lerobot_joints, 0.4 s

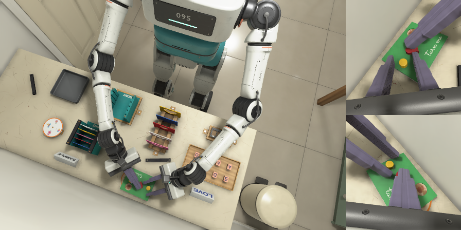R joints 55 9 -52 52 -119 45 -23, 699 6 836, 50 53 -68, 73 -69 0, 0. L joints 54 15 -50 51 -105 48 -41, 695 51 831, 44 -58 -68, -80 -60 -1, 38. Torso joints 372. Base. Camera 614 129 1789, -26 -9 -96, -33 94 0
{"right_j1.pos": 54.8, "right_j2.pos": 9.0, "right_j3.pos": -52.1, "right_j4.pos": 51.8, "right_j5.pos": -119.4, "right_j6.pos": 44.7, "right_j7.pos": -22.6, "right_grip.pos": 0, "left_j1.pos": 54.5, "left_j2.pos": 15.4, "left_j3.pos": -50.0, "left_j4.pos": 50.6, "left_j5.pos": -105.1, "left_j6.pos": 48.2, "left_j7.pos": -41.0, "left_grip.pos": 30, "t1.pos": 372.0, "forward.pos": 0.0, "left.pos": 0.0, "turn_left.pos": 0.0}

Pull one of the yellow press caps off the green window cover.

{"right_j1.pos": 54.5, "right_j2.pos": 7.2, "right_j3.pos": -52.8, "right_j4.pos": 46.6, "right_j5.pos": -118.6, "right_j6.pos": 45.2, "right_j7.pos": -24.8, "right_grip.pos": 0, "left_j1.pos": 55.2, "left_j2.pos": 14.4, "left_j3.pos": -49.6, "left_j4.pos": 48.1, "left_j5.pos": -104.1, "left_j6.pos": 48.5, "left_j7.pos": -42.6, "left_grip.pos": 0, "t1.pos": 369.9, "forward.pos": 0.0, "left.pos": 0.0, "turn_left.pos": 0.0}
